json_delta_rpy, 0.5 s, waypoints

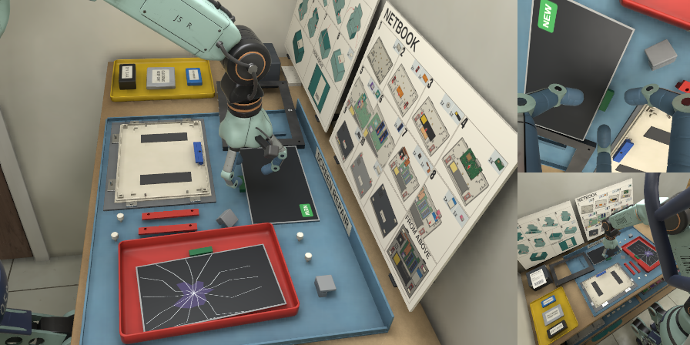R 509 46 59, 8 2 -100, -96 27 -7, 53, tips 0 -34 135, 30 18 136, -30 18 136. Base. Camera 297 -645 662, 25 73 -64, 96 -28 6

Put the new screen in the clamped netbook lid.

{"arm": {"position": {"x": 11.5, "y": 14.2, "z": -21.4}, "rotation": {"roll": 0.2, "pitch": -0.3, "yaw": 8.0}, "thumb": {"thumb_x": 0.0, "thumb_y": -0.1, "thumb_z": 0.0}, "index": {"index_x": 0.2, "index_y": 0.5, "index_z": 0.1}, "middle": {"middle_x": -0.5, "middle_y": 0.4, "middle_z": -0.5}}, "base": {"forward": 0.0, "left": 0.2, "turn_left": 0.0}}
